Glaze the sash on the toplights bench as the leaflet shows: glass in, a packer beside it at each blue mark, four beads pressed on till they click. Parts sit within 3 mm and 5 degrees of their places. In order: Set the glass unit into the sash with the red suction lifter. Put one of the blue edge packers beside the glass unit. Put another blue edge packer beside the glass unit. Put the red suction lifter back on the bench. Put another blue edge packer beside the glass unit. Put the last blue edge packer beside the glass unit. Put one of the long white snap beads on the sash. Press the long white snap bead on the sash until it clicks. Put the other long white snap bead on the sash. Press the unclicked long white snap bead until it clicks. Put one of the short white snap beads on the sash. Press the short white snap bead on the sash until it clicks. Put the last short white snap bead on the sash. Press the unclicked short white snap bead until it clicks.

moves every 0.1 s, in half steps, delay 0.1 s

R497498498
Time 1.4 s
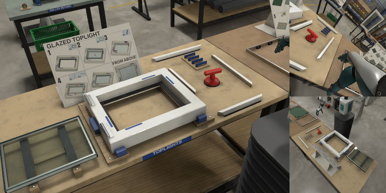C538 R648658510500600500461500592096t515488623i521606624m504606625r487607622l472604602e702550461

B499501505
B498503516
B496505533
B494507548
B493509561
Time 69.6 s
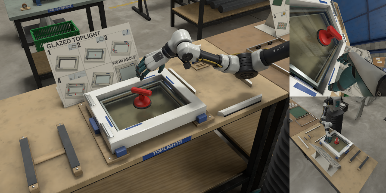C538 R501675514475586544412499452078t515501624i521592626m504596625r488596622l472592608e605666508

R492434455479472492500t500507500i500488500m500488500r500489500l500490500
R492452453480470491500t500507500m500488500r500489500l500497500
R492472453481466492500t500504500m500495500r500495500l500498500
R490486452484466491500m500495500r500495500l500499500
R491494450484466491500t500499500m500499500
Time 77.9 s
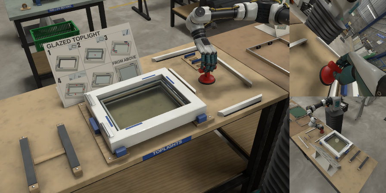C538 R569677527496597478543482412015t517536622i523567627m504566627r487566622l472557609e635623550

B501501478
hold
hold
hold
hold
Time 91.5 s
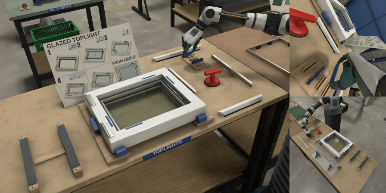C538 R552687579481596521429501430045t515506625i515587626m506545563r490543556l478541551e648640552

R476470422505458506500
R478470424505458506500
R478470424504460508500
R478470424504458508500
R478470424501458508500
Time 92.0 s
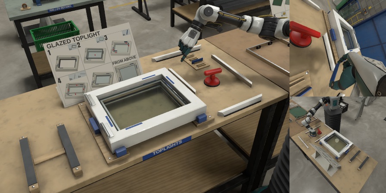C538 R545681560469594516457502410045t515506625i515587626m506545563r490543556l478541551e642644548

R478470424501458508500
R478470426500460510500
R479472429500460510500
R480472430499460512500
R481474433499462512500
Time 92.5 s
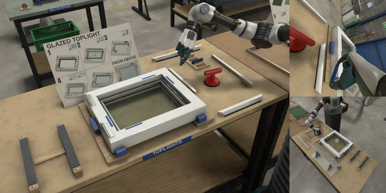C538 R539674542458590505491501400045t515506625i515587626m506545563r490543556l478541551e632648540

R484478445498470510500
R488482458500478507500
R496488478499488504500
R500492490
hold
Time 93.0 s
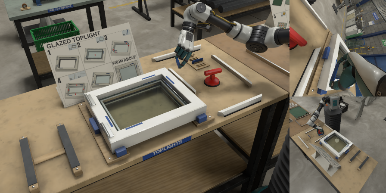C538 R535671532452587495511500401045t515506625i515587626m506545563r490543556l478541551e624649534

hold
hold
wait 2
R501498498
hold
hold
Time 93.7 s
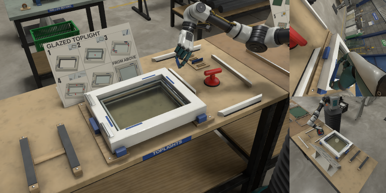C538 R535671532452587494511500401045t515506625i515587626m506545563r490543556l478541551e624649534

hold
B502500502
B508501508
B516503517
B525506526
B533507534
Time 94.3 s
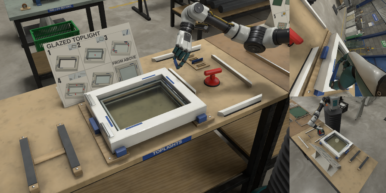C538 R531670528451587493514500401045t515506625i515587626m506545563r490543556l478541551e618649531

B539509540
B543510545
B546511548
B547510549
B546510547
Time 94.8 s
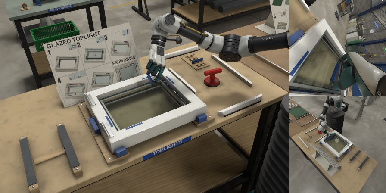C538 R498671497453587486528500404045t515506625i515587626m506545563r490543556l478541551e586649513

B543510545
B538509540
B532507534
B525506527
B516504517
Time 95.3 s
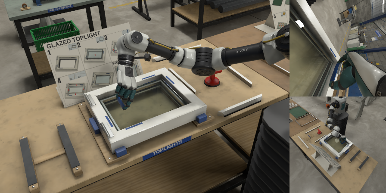C538 R470671460456588480542500409045t515506625i515587626m506545563r490543556l478541551e555649490

B508501508
hold
hold
hold
hold
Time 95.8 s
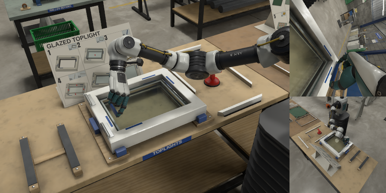C538 R466671453456587478545500411045t515506625i515587626m506545563r490543556l478541551e549649485

hold
hold
hold
hold
hold
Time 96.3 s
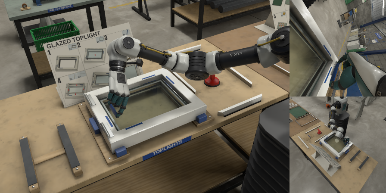C538 R466671452457587478545500411045t515506625i515587626m506545563r490543556l478541551e549649485

hold
hold
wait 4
R501512498
R497528498
R493546495
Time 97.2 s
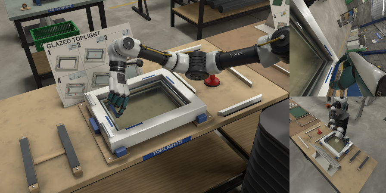C538 R466672452457587478545500411045t515506625i515587626m506545563r490543556l478541551e549649484

R492550494
R493548495
R496540495
R498528496
R501518498
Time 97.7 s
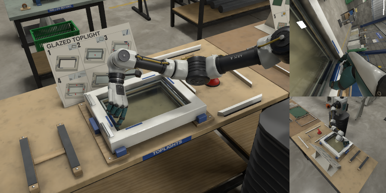C538 R463684451457587478545500411045t516506625i515587626m506545563r490543556l478541551e549652480

R502508497
Rt499506500i500495500
Rt500502500i500498500
Rt500499500i500501500
Rt500497500i500503500
R503496500t500495500i500505500
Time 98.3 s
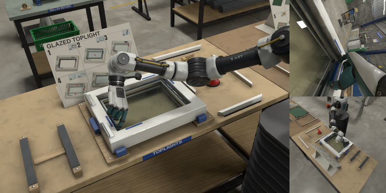C538 R463687451457587478545500411047t516505625i516587626m506545563r490543556l478541551e549653479

R503496500
hold
hold
Ri499501500
hold
